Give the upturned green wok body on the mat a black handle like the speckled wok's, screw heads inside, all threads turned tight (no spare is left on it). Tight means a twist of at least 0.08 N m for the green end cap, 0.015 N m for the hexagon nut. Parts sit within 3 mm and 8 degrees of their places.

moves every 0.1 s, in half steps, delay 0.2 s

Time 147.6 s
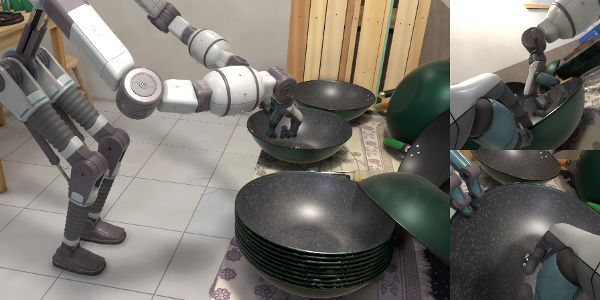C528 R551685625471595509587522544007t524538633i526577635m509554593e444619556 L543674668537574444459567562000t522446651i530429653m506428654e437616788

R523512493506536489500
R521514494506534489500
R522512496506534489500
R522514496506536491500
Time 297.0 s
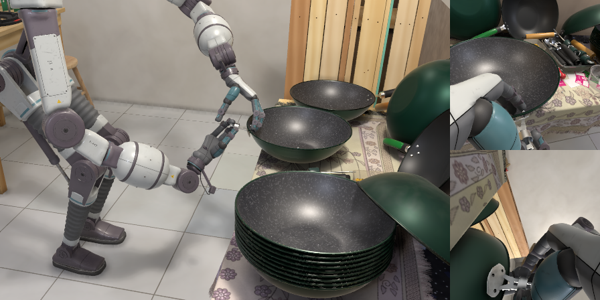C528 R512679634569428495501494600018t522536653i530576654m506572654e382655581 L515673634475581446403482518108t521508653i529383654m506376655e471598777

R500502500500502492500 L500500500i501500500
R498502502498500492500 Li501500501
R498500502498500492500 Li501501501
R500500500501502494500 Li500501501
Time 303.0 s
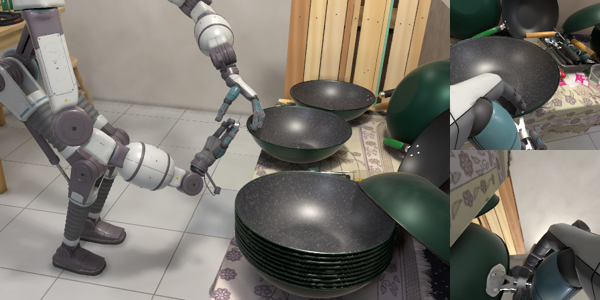C528 R512679634563422494502494600017t523536653i528576654m507570654e387655585 L515673634474581447403482518108t521508653i530382655m506376655e471598777

hold
hold
hold
R500500502
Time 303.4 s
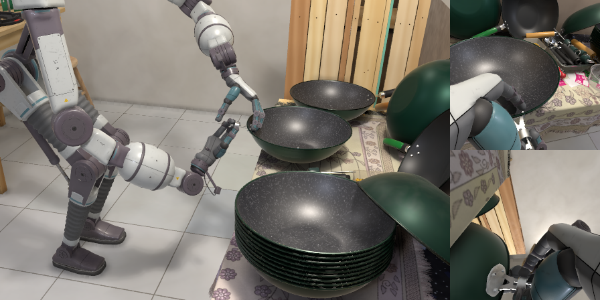C528 R513679634563422494502494600017t523536653i528576654m507570654e387655585 L515673634475581447403482518108t521508653i530382655m506376655e471598777

R500500502500502500500 L502502500
L502502502
R502498502500502500500 L502502502
R502498502500502498500 L500502502
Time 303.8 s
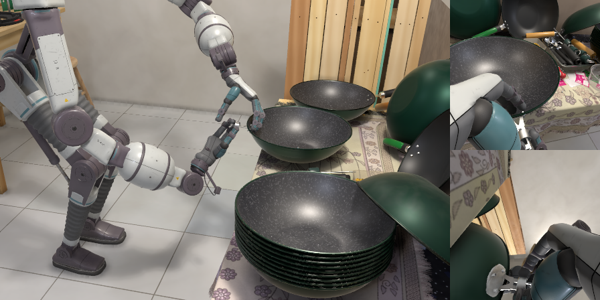C528 R513679634563423493503494600017t522536653i528576654m507570654e387655585 L516673634474581447403482518108t521508653i530382655m506376655e471598777

R502500502500504498500t502530489m500494497 L500502502
hold
R500498502500502500500
R502498502500504500500
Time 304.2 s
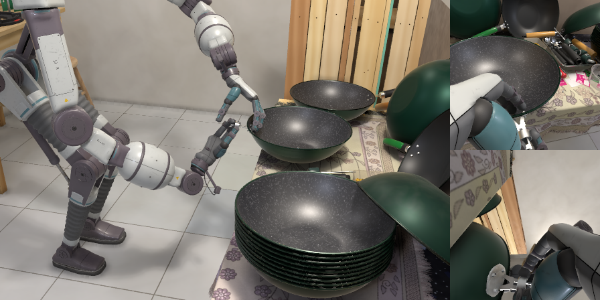C528 R513679635562422492505494600017t522536653i528576654m506570654e387655587 L516674635475581447403482518108t521508653i530382655m506376655e471598777

hold
hold
hold
Lt502491501i500503500
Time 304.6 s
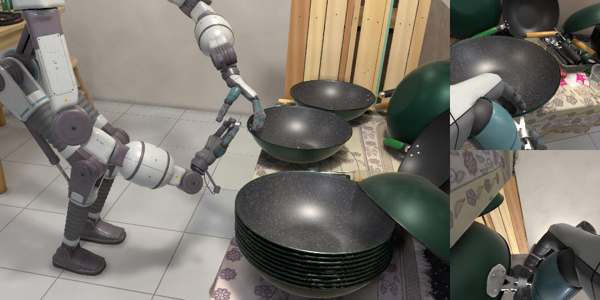C528 R513679635562422491507494600017t521536653i528576654m506570654e386656587 L516674635475581447403482518108t521508653i530382655m506376655e471598777

L498502500t502489501
Lt502489501
Lt502489500i500503500
Lt502490499i500502499
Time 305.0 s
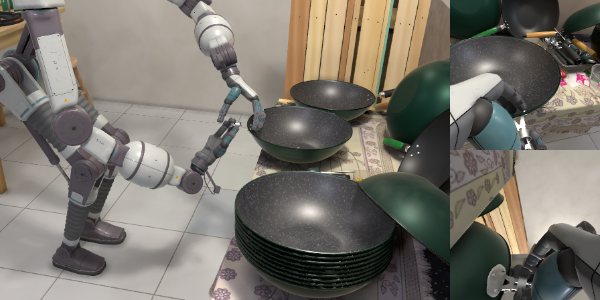C528 R513679635562422491507494600017t521536653i528576654m506570654e386656587 L516674635475581447403482518098t523499654i530384655m506376655e471598777

L500500500t501491499
Li499503499
Lt500497500i499504500
Li499504501
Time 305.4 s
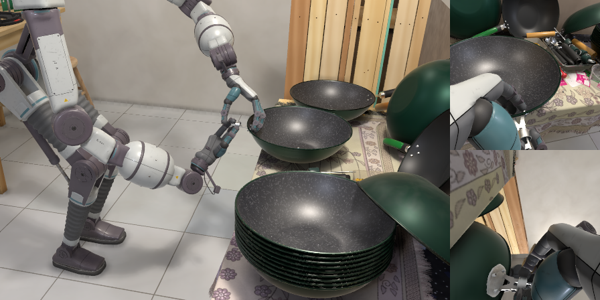C528 R513679635562422491507494600017t521536653i528576654m506570654e386656587 L516674635475581446403482518086t525487654i530385654m506376655e471598777

Lt500499500i500504502
Li500506503
Li501505502
Li501504501
L498504498500502498500i501503500
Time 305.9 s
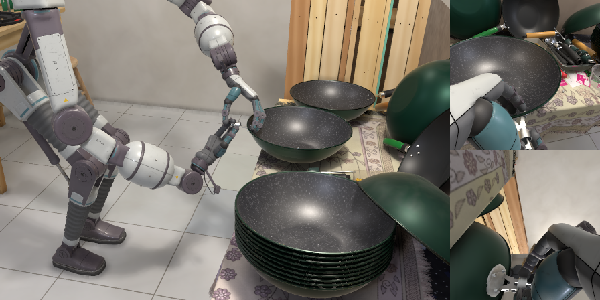C528 R513679635562422491507494600017t521536653i528576654m506570654e386656587 L516673635475581446403482518083t525485654i530387656m506377655e471598777

L498504500499504496500i500498499
L496504503499504496500i499494498
L498504502497506495500i498493497
L500504502497506495500i498494497
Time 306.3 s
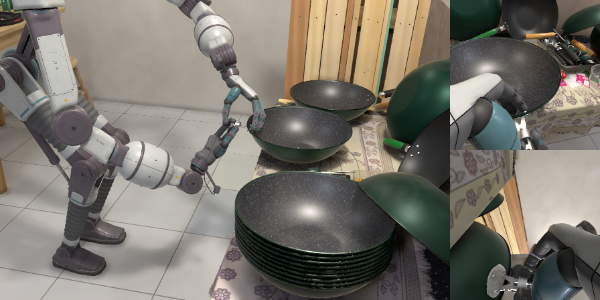C528 R513679635562422491507494600017t521536653i528576654m506570654e386656587 L516674635476581447403484520084t525485654i531384655m506377655e470598777

L500504502499504494500i499501500
L500502500499504496500i501504501
Li501506502
hold
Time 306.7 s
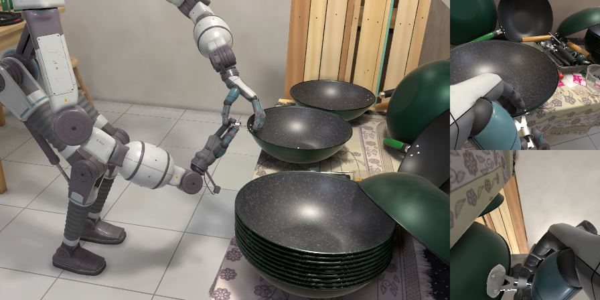C528 R513679635562422491507494600017t521536653i528576654m506570654e386656587 L516675635477581446403488523086t525485654i529380653m506376655e469599778

hold
Lt501496500m500501500
Li500503501
Li500504501
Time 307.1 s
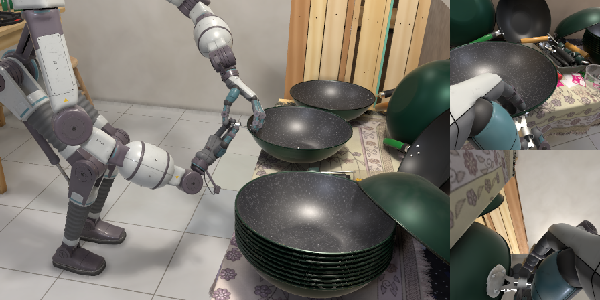C528 R513679635562422491507494600017t521536653i528576654m506570654e386656587 L516675635477581446404489524084t525485654i530384654m506377655e469598778

Li500505501
Li501505501
L498502500i501505500
L498502500500500500500
Li500503499
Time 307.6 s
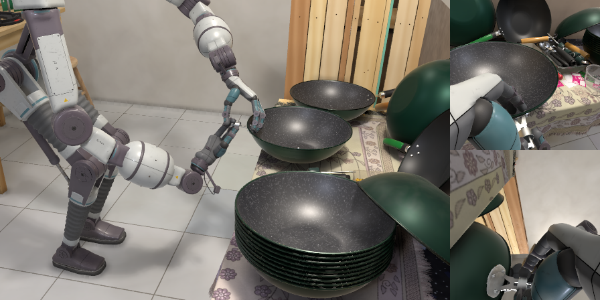C528 R513679635562422491507494600017t521536653i528576654m506570654e386656587 L516675635477581446404489524079t526481654i530386655m506377655e469599778

Li499502499
Li498501500
Li497501500
Li498501501
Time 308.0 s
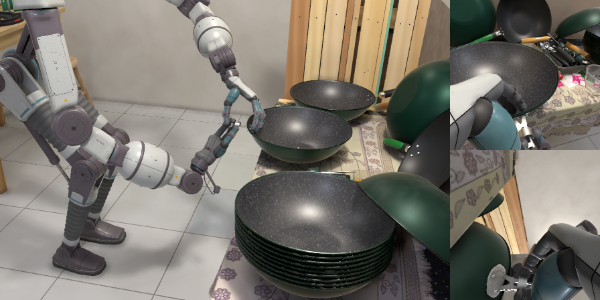C528 R513679635562422491507494600017t521536653i528576654m506570654e386656587 L516675635477581446404489524079t526481654i530386654m506377655e469599778

Li499502502
Lt500497500i501504502m500502500
Lt501490500i502503501
Lt501491500i503504500
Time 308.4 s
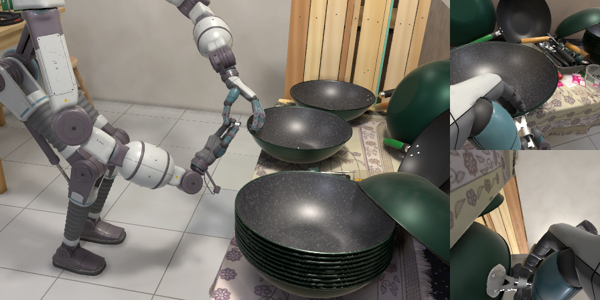C528 R513679635562422491507494600017t521536653i528576654m506570654e386656587 L516675636477581446404489524078t526480654i529385655m506378655e469599778

Li503501499
Lt500496500i503499499
Lt500493499i501499499
Li498501499m500502500
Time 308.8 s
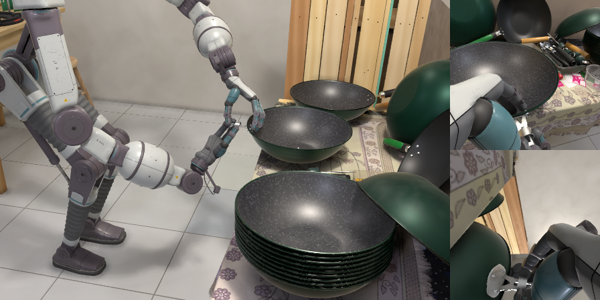C528 R513679635562422491507494600017t521536653i528576654m506570654e386656587 L516675636477581446404489524072t526474654i532385654m506378655e469599778

Li496502499m499503499
L500500500t500495499i494504500
Li495504502m499504500
Li497507502
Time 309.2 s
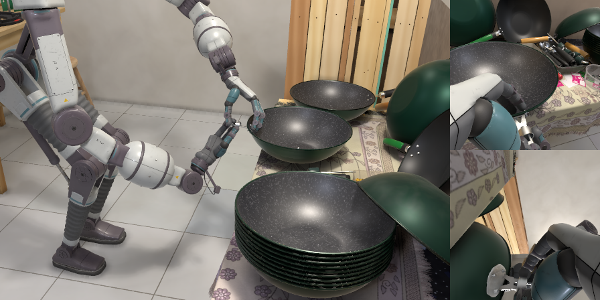C528 R513679635562422491507494600017t521536653i528576654m506570654e386656587 L516675635477581446404489524070t526472654i529385653m505379654e469599778

Li501507502m501503501
Li505507502m502503502
Li507506502m502502502
Li507506501m502501502
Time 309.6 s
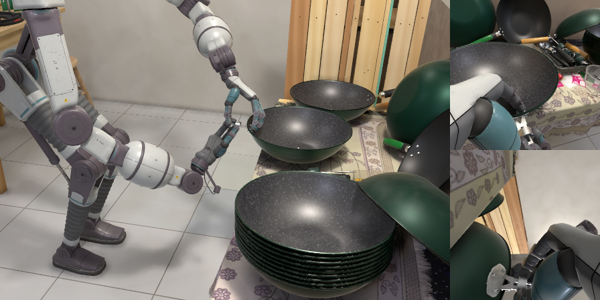C528 R513679635562422491507494600017t521536653i528576654m506570654e386656587 L516675636478581446403489524069t526472654i528386655m506380655e469599778

Rt502523493i501483494m500495498 Li506503499m501500500
Rt501508498i500494498m500498499 Li502497498m499499499
Rt500499500i499500500m500501500 Li497495498m497499497
Ri499501500 Li493496498m496498497
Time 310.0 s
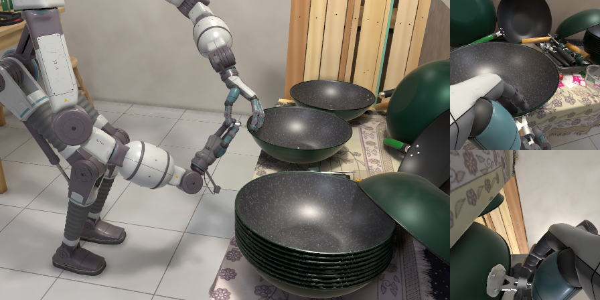C528 R513679635562422491507494600018t521535653i529576654m506571654e386656587 L516675636478581446403489524070t527472653i535385654m507378655e469599778

Rm500501500 Li493500499m496500497
Rt500500499i500501500m500501500 Li496502500m497501499
Rt500498500i500503500m500503500 Li500503501m500503501
Rt500495500i500507500m500509500 Li502503502m502502502
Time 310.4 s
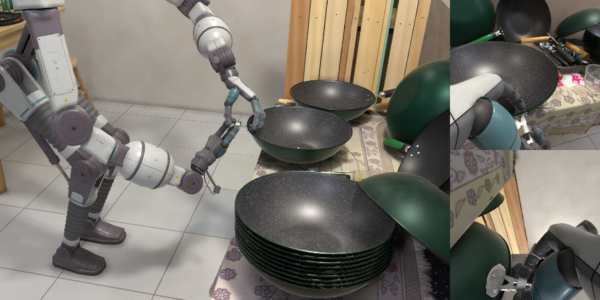C528 R513679635562422491507494600022t521533653i528578655m506572655e386656587 L516675635477581446404489524070t527471653i528383653m502378652e469599778

Rt500495500i501507500m500511500 Li503506502m505503503
Rt500498500i501504500m500509500 Li504507502m507505503
Rt500501500i501501500 Li503508502m507505503
Rt500503500
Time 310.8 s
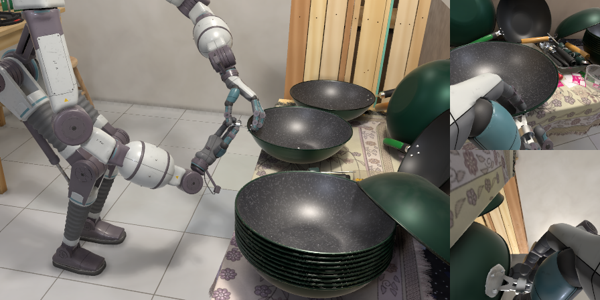C528 R513679635562422491507494600035t521528653i529584655m506583655e386656587 L516675636478581446403489524068t527471653i531385655m507379655e469599778

Li498506501m499503501
Li495504499m493502499
Rt500501500 Li493500498m493499497
Li493496497m492495496
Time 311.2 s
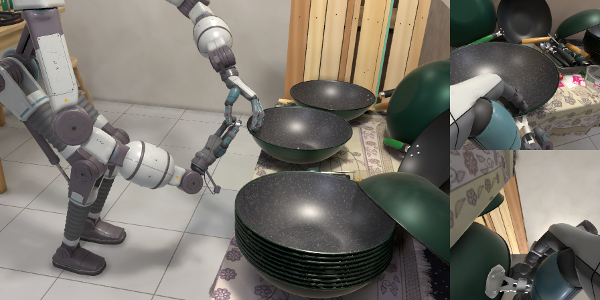C528 R513679635562422491507494600033t521531653i529584655m506584655e386656587 L516674636478581446403489524068t527471653i529387655m507381656e469599778

Li496497498m493495496
Li501498499
Li507501501m502501500
Li506502501m505503502
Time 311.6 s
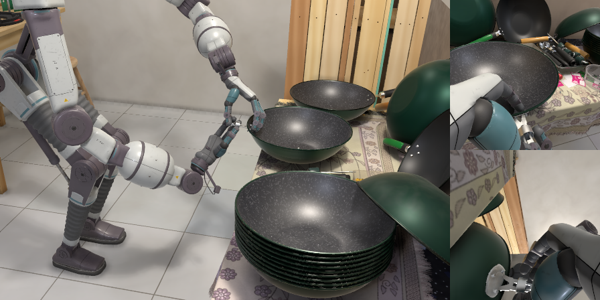C528 R513679635562422491507494600032t521532653i529584655m506584655e386656587 L516675636477581446404489524071t527470653i525383653m500376652e469599778

Li505504502m506503503
Li503507502m503502502
Li501507502m503503502
Li499507502m503505502
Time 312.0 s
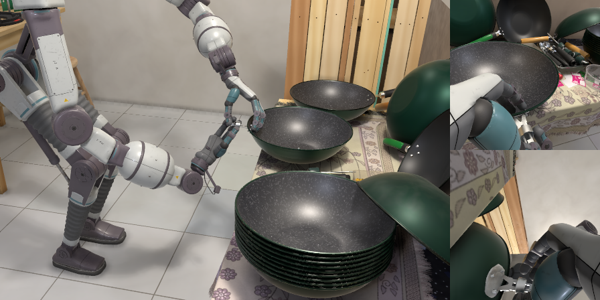C528 R513679635562422491507494600032t521531653i529584655m506584655e386656587 L516675636477581446404489524069t527470653i532384654m505377654e469599778

Li496507502m502505502
Li495507501m501505501
Li494506499m498504499
Li495499498m497503498
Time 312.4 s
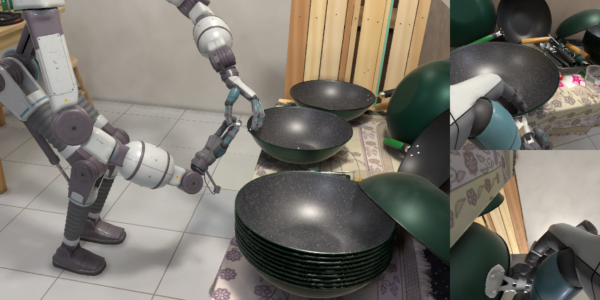C528 R513679635562422491507494600032t521531653i529584655m506584655e386656587 L516674636478581446403489524067t527471653i529386656m508380656e469599778

Li498495497m495500497
Li503495498m495499497
Li508497499m497498498
Li505501501m500498501
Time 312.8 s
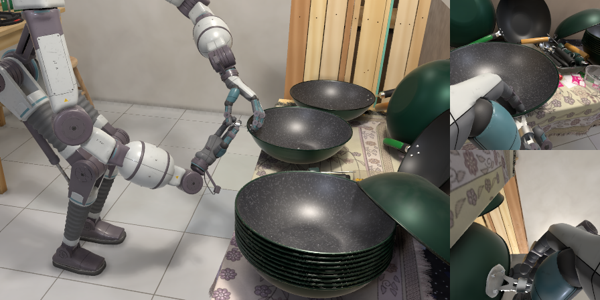C528 R513679635562422491507494600032t521531653i529584655m506584655e386656587 L516675636477581446404489524069t527471653i526383653m503379653e469599778

Li502503502m504500503
Li499503501m507504503
Li498503501m507506504
Li497505501m507507503
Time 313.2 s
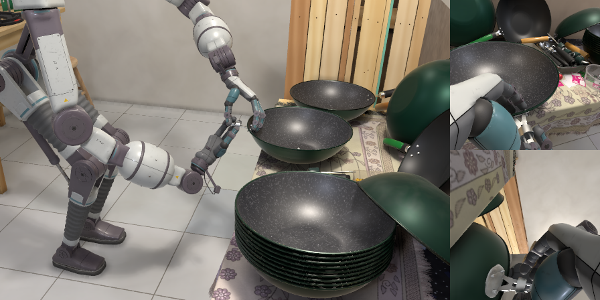C528 R513679635562422491507494600032t521531653i529584655m506584655e386656587 L516675636477581446404489524069t527470653i531384654m507378655e469599778

Li497506501m502507502
Li497506501m497506499
Li499506500m493501498
Li500505500m492497497
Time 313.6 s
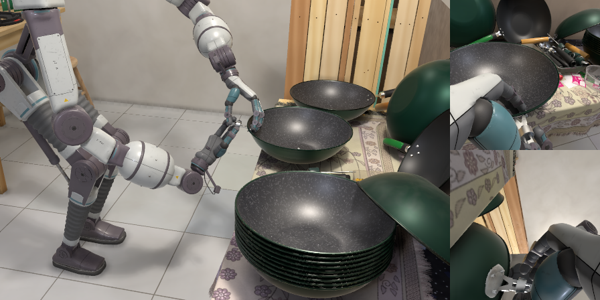C528 R513679635562422491507494600032t521531653i529584655m506584655e386656587 L516674635478581446403489524067t527471653i528386655m510381656e469599778

Li503503500m492495496
Li504502500m493495496
Li505502500m499498498
Li503501500m504501502
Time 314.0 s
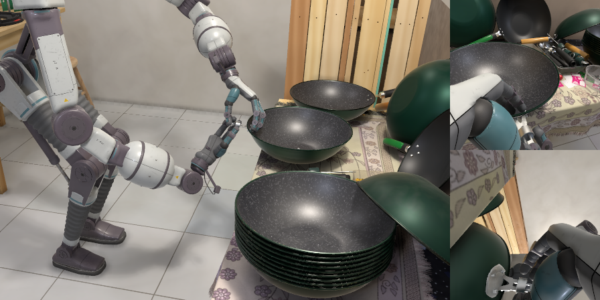C528 R513679635562422491507494600032t521531653i529584655m506584655e386656587 L516675636478581446404489524070t527471653i530386655m501377652e469599778

Li500501500m505503503
Li497502500m504503502
Li494502501m502502501
Li493503501m502503501
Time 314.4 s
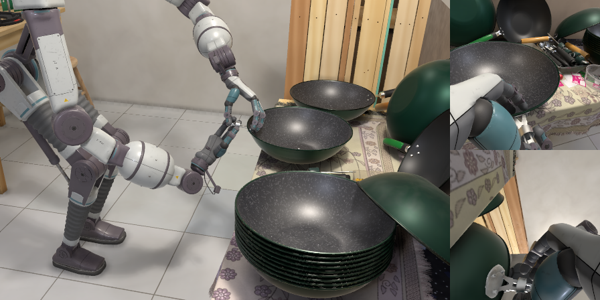C528 R513679635562422491507494600032t521531653i529584655m506584655e386656587 L516675636477581446404489524069t527471653i532385654m505378654e469599778

Li493504501m502504501
L500502500500500500500i496505501m502505501
Li501505500
Li507504500m499504500
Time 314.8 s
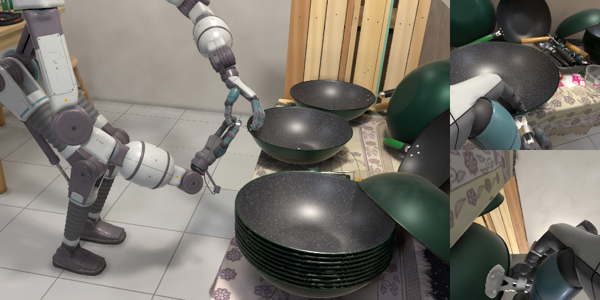C528 R513679635562422491507494600032t521531653i529584655m506584655e386656587 L516675636478581446403489524068t527471653i524386655m507379655e469599778

Li507499499m498504499
Li507499499m496503499
Li507499499m496502499
Li505500500m497501500
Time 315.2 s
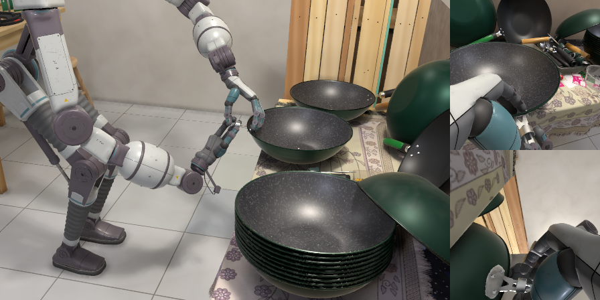C528 R513679635562422491507494600033t521531653i529584655m506584655e386656587 L516675636478581446403489524068t527471653i531385654m505380654e469599778

Li501500501m499500501
Li494503501m503499501
Rt500501500 Li493501501m506499502
Li493503501m508499502
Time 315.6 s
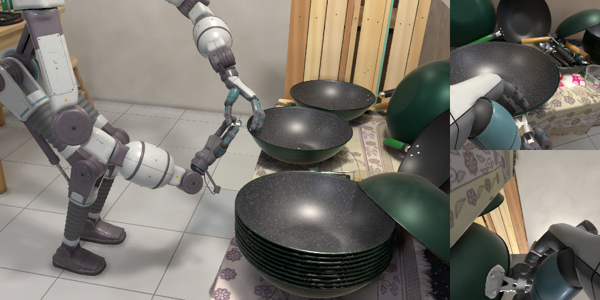C528 R513679635562422491507494600033t521531653i529584655m506584655e386656587 L516675636478581446403489524069t527471653i532385654m504379654e469599778

Li493503501m507501501
Li494504501m503503500
Li498505500m498502499
Li502503500m496501499
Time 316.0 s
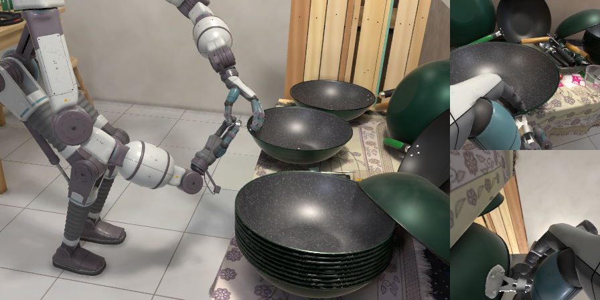C528 R513679635562422491507494600032t521532653i529584655m506584655e386656587 L516675636478581446403489524069t527471653i526385655m510378656e469599778

Li504500499
Li507499499m497501499
Li508499499m496501499
Li507501499m495502499
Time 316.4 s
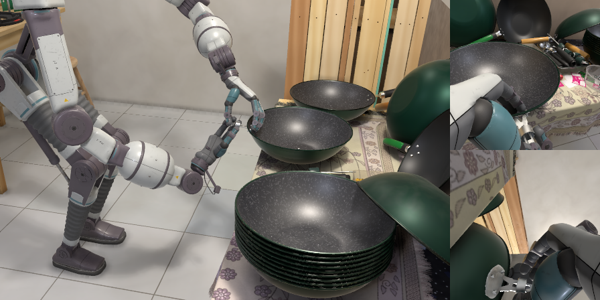C528 R513679635562422491507494600032t521532653i529584655m506584655e386656587 L516675636478581446403489524069t527471653i529384654m507378655e469599778

Li503502500m496503499
Li498502501m499503500
Li493503501m503503501
Li493506502m506502502
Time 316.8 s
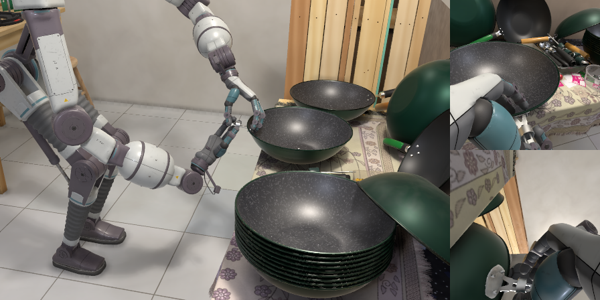C528 R513679635562422491507494600032t521532653i529584655m506584655e386656587 L516675636478581446403489524068t527471653i535385654m502380653e469599778

Li493507502m507502503
Li494506501m508501502
Lm505500501
Li500504500m500499500
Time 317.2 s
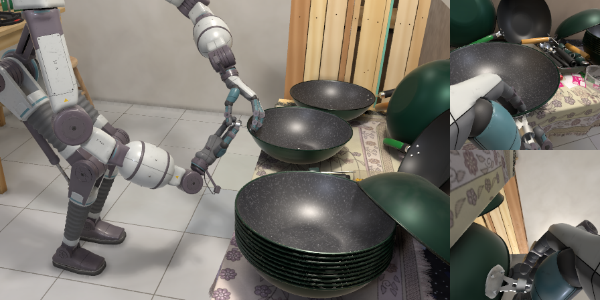C528 R513679635562422491507494600032t521532653i529584655m506584655e386656587 L516674636478581446403490524067t527471653i526387655m510380656e469599778

Li504501499m497499499
Rt500501499 Li507497499m496500499
Li508496498m496500498
Li508498499m495501498
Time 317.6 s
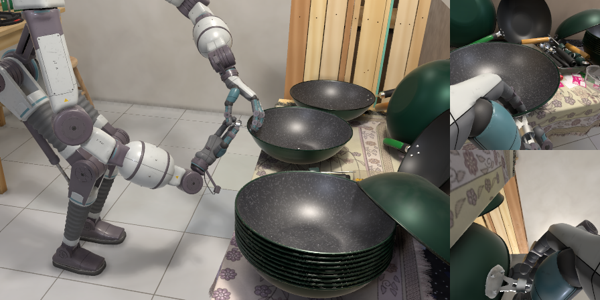C528 R513679635562422491507494600032t521532653i529584655m506584655e386656587 L516675636478581446403489524069t527471653i529385654m508378655e469599779

Rt499498500i500502500m500503500 Li503500500m494502498
Rt499494500i500506500m500506500 Li497502501m495504499
Rt500493500m500506500 Li495502501m499504500
Li495502501m503503502
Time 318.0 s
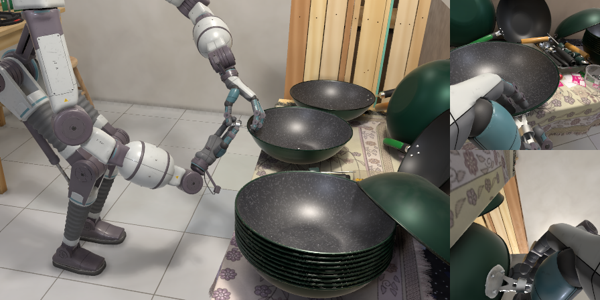C528 R513679635562422491507494600036t521530653i529586655m506587655e386656587 L516675636478581446403489524069t527470653i535384654m502379653e469599778

Rt501498501 Li495502501m507502503
Li494504501m507502503
Lm507501502
R500500500 Li498505500m506501501
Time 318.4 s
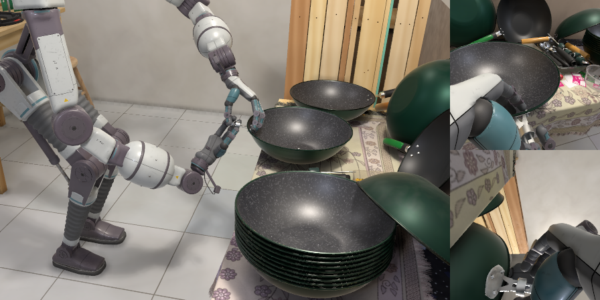C528 R513679635562422491507494600045t521525654i529590655m506590655e386656587 L516675636478581446403489524068t527471653i527385655m508379656e469599779

Li503504499m502501499
Li506501499m497500498
R498502500 Li507501499m495500498
R494508501 Li507500500m494500499
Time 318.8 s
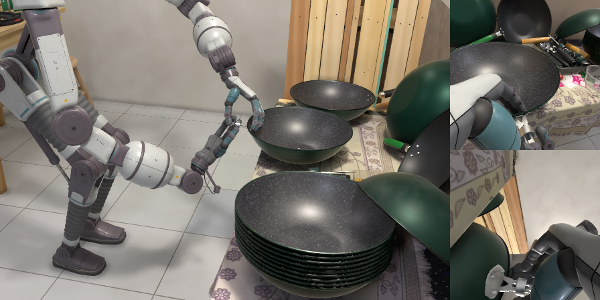C528 R513679635562422491507494600045t522525654i529590655m506590655e386656587 L516675636478581446403489524068t527471653i529386654m510379655e469599778

R488514502 Li505501501m493501499
R482522502 Li500503502m493502500
R476530503 Li494506502m496502500
R470538504 Li492506502m501502501
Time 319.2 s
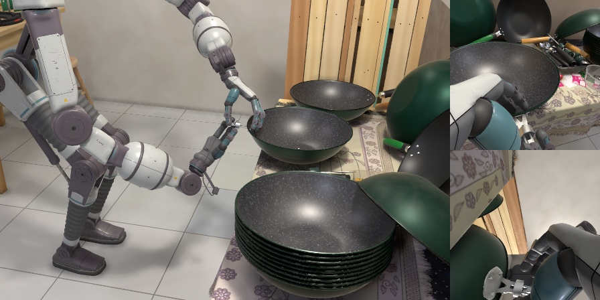C528 R511681635562422491507494600045t522525654i529590655m506590655e386656588 L516675636478581446403489524068t527471653i536385655m502379654e469599778

R470538504 Li493505501m506501501
R482522502 Li493505500m506500501
R496506501 Li495503499m508499501
Li498499498m508499500
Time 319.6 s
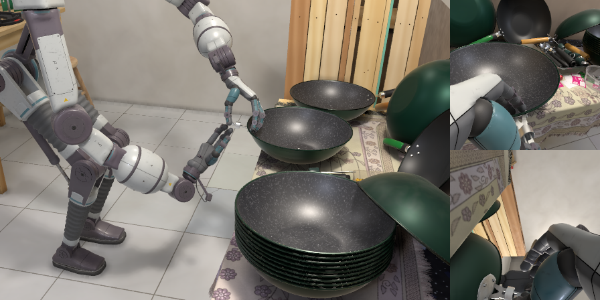C528 R505688636562422491507494600045t522525654i529590655m506590655e385656590 L516674636478581446403490524068t527471653i526386655m506379655e469599778

Li504496498m505499500
Ri500501500 Li507497498m499500499
Rt499494501i499508502m500493496 Li505499500m496502500
Rt500481502i497522502m501474479 Li503502502m495502500
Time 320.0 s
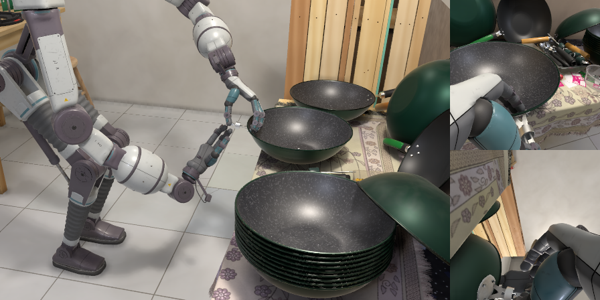C528 R505688636562422491507494600045t522525654i529591655m506590655e385656590 L516675636478581446403489524070t527470653i528384653m511377655e469599778

Rt500469500i494530500m502468460 Li500503502m494502500
Rt501471498i493528497m502475451 Li499502501m493503500
Rt500478496i495518496m502489461 Li498503501m494504500
Rt500489497m501497483 Li497504500m498504500
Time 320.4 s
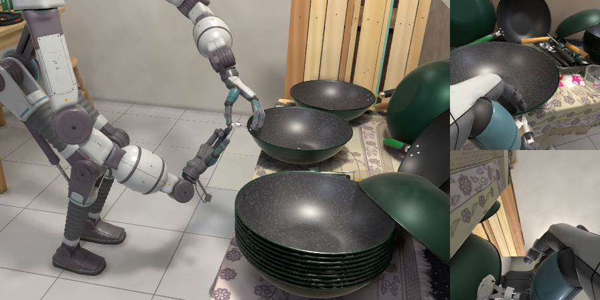C528 R505688636562422491507494600072t521497655i524621656m508558616e385656590 L516675636478581446403489524069t527471653i531384655m503378654e469599778

Rm500498492 Li497504500m503503500
Rm500499496 Li497505499m507503500
R496502493501500506500t500506501i500499500 Li499504499m507501500
R485502466504500520500t500510502i500495502m500500498e443502458 Li501504500m507500501
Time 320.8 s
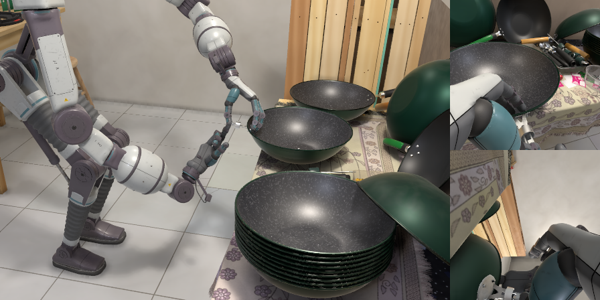C528 R505688636562422491507494600085t521486652i522629653m508554595e385656591 L516675636478581446403489524067t527471653i528386654m503380654e469599778

R472502440506502531500t500513501i500492501e409498434 Li504501501m506499501
R466500431507502535500t500512500i500490501e398492429 Li506501502m503498501
R468500431507500535500t500511500i500489501 Li507502502m498498500
R470502431507500537500t500510500i500490500 Li505502502m495499500
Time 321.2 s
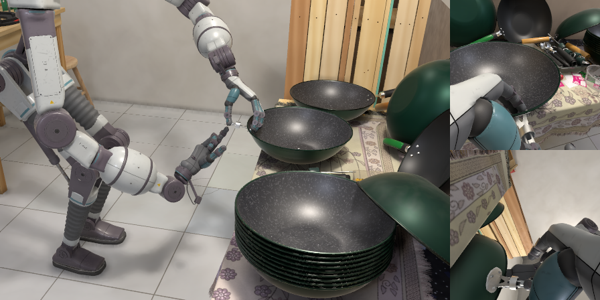C528 R501689626576436487510491599067t522500653i522620654m508554593e369656579 L516675636478581446403489523068t527471653i531386655m511379655e469599779

R476498433509500537500t500509499i500489500 Li501502501m493501499
R492484438509500535500t500510494i499489498 Li496502499m496502499
R513466442509500535500t502511486i500490492 Li493500498m498502499
R537448450507500535500t502511483i501490487 Li493498498m500503500
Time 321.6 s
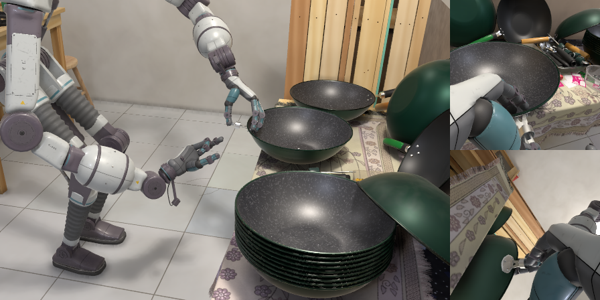C528 R497688611590460484512488598048t522512652i522607654m508554593e352650565 L516675636478581446403489524069t527471653i534385656m505378654e469599779

R552434453507502535500i503491484 Li493500498m501503500
R560428453509502537500t501506492i503491488 Li495502499m502503501
R559430458509500537500t500507496i502491493 Li500502500m503504501
R559432460507500537500t500510498i501490498 Li504501501m503504501
